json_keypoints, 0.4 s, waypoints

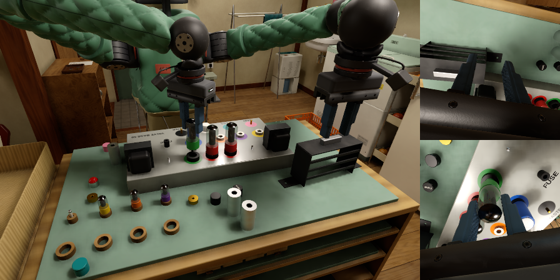R 728 -25 162, 0 0 -100, -74 -67 0, 31. L 908 246 209, 0 0 -100, 0 -100 0, 36. Base. Camera 1303 -129 470, -83 22 -51, 25 97 0
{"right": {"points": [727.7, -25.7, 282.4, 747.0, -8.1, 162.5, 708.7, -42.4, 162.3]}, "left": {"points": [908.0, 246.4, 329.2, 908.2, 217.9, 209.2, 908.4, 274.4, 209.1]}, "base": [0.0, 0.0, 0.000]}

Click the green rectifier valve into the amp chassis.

{"right": {"points": [728.3, -26.6, 265.5, 743.1, -12.9, 145.6, 713.7, -39.2, 145.4]}, "left": {"points": [907.8, 246.5, 329.4, 908.0, 218.0, 209.4, 908.1, 274.4, 209.3]}, "base": [-0.1, 0.1, 0.000]}
